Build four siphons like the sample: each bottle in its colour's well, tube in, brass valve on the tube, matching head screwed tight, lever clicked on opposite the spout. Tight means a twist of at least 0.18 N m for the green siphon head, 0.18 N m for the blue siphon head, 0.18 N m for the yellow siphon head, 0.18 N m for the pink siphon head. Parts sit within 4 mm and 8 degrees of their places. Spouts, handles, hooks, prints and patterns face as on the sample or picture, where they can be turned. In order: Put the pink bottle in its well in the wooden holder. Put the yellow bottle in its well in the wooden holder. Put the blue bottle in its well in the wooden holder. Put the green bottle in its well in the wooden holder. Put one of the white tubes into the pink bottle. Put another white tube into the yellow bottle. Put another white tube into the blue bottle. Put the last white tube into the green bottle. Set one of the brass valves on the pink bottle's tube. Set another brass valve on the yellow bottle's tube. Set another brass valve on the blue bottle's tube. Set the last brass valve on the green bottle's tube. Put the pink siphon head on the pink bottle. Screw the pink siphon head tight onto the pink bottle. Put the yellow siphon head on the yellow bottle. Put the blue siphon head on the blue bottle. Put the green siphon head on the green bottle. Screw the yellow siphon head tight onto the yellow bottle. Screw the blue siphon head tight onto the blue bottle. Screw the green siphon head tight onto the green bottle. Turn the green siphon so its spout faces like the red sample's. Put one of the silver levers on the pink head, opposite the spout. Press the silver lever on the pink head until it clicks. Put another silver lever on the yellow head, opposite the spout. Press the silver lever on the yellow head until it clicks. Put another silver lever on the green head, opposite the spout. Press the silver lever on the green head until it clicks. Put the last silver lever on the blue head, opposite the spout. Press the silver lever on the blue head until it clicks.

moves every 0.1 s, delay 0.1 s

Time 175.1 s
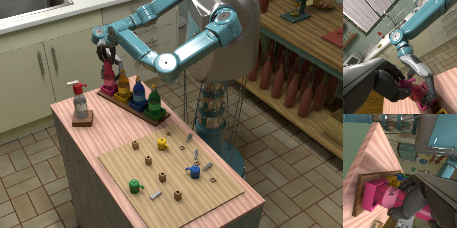C539 R429778667480557421597501476048t516510624i521573626m504572625e470739749 L428755667499600501576501435027t520477624i523436626m505434625e497723602

L500501500500487500500t500501500i500499500m500499500
L500502500500484500500t500501500
Rt500522497i500488497m500491497 L500502500500484500500t501501500i500498500m500499500
R500500500500500499500t500507499i500496499m500497499 L500501500500490500500t501501500i500497500m500498500
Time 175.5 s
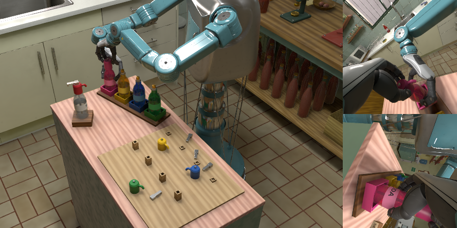C539 R429778667481557420597501477048t515510624i521573626m504572625e470739749 L428755667500600500586500448031t519480624i523435626m506432625e497724603

R499500500500501498500t501500500i500501500m500501500 L500499500t500505500i500492500m500494500
R499500500500501499500t501499500i500501500m500501500 L500486500t498509500i500486500m500487500
R500500500500500501500t501499500i500502500m500502500 L500471500t497507500
R500500501500499501500t500498500i500502500m500502500 L500462500t497503500m501494500
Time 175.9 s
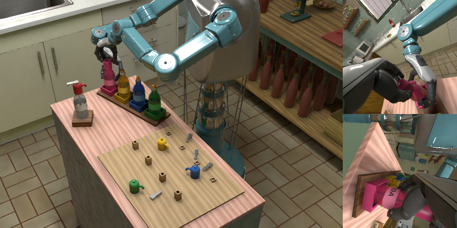C539 R429778667481558421597499476051t515508624i521575626m504574625e470739749 L428753667500600500590500456043t519484624i523427626m506425625e496723603

R501499502t500496500i500507500m500507500 L500462500t497500500
R503491511t500493500i500513500m500512500 L499476500
R505484523500501500500t500497500i500510499 L499491500
R506479531500504498500t500501500 L500499501
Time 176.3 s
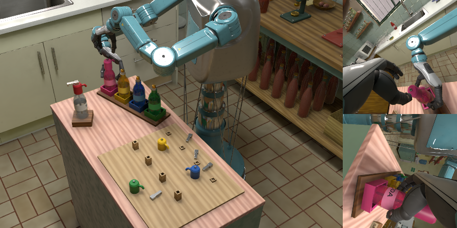C539 R430776668481558420597500477063t515504624i521583626m504581625e470740751 L428739667500600500590500456053t516487624i523420626m507419625e493716604

R507476533501508495500e506505544
R508477532503511493500
R508478530503514491500
R507479528503515490500
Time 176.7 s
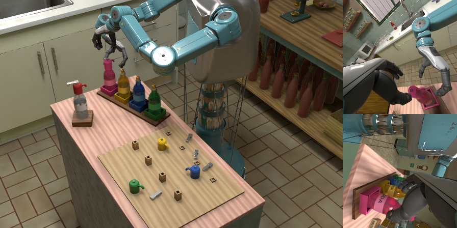C539 R433767682476561424594495466068t515505624i521588625m504587625e473742769 L428738667500600500590500456053t515487624i523420626m507419625e493716604

R506480528503516490500
R505480528503516491500
R505480528503516491500
R505480528503515490500
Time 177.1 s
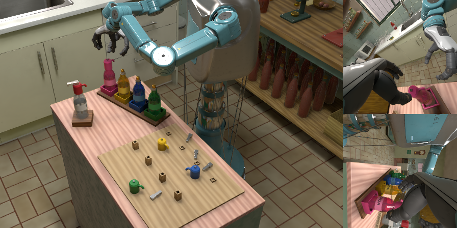C539 R435758695468568434582485445068t515505624i521588625m504587625e479742785 L428738667500600500590500456053t515487624i523420626m507419625e493716604

R504480528503515490500
R502481529503516491500
R502482529503516491500
R501482529503516490500e512480529
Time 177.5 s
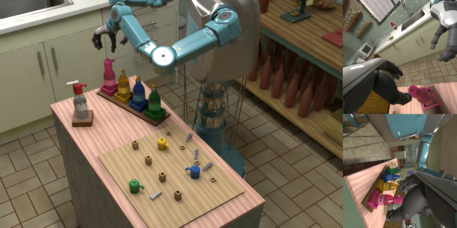C539 R437750708464576446564478426068t515505624i521588625m504587625e484737798 L428738667500600500590500456053t515487624i523420626m507419625e493716604

R501482530503516490500
R500482530503516490500
R499483530503515491500
R497484530503515491500
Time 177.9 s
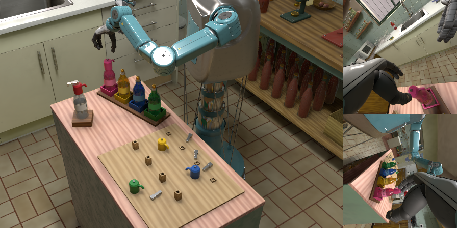C539 R437742721463583459541474412068t515505624i521588625m504587625e489728809 L428738667500600500590500456053t515487624i523420626m507419625e493716604

R496485531503516490500
R495485531503516490500
R494486531504516491500
R492488532504516491500
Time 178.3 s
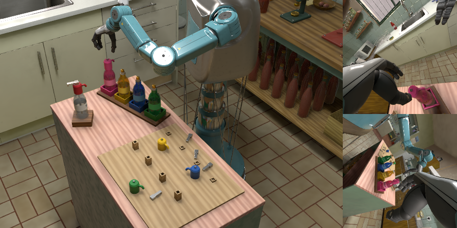C539 R436735735467590471515474405068t515505624i521588625m504587625e494719818 L428738667500600500590500456053t515487624i523420626m507419625e493716604

R490489532503516491500
R488491531503516491500
R486492531504516491500
R485493531504516490500
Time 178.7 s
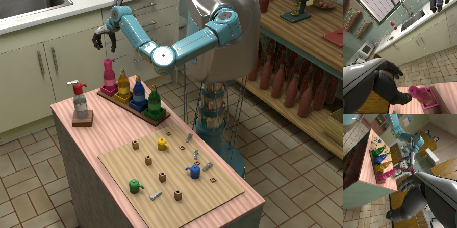C539 R433731749474595482489479403068t515505624i521588625m504587625e498711822 L428738667500600500590500456053t515487624i523420626m507419625e493716604

R485494531504516490500
R485494531504516491500
R485494531503516491500
R485497531503515491500
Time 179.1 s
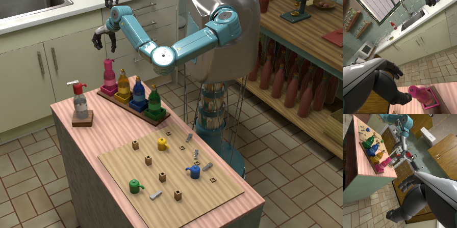C539 R427728763485599492463488408068t515505624i521588625m504587625e498708822 L428738667500600500590500456053t515487624i523420626m507419625e493716604

R486500529504515491500
R488506523504513493500
R492509516503510495500
R496506508501506497500
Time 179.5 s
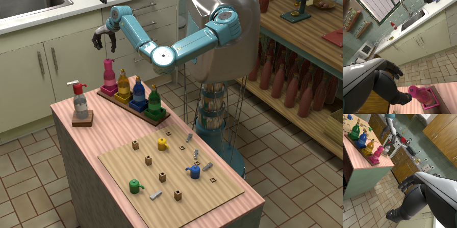C539 R421728775497600499443497418068t515505624i521588625m504587625e495707821 L428738667500600500590500456053t515487624i523420626m507419625e493716604

R499499502
hold
hold
hold
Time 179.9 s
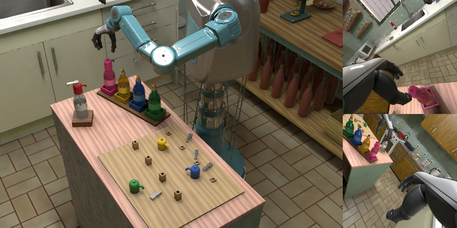C539 R420729777500600500439500421068t515505624i521588625m504587625e495708821 L428738667500600500590500456053t515487624i523420626m507419625e493716604

B499501500
B495507500
B488518500
B480529500
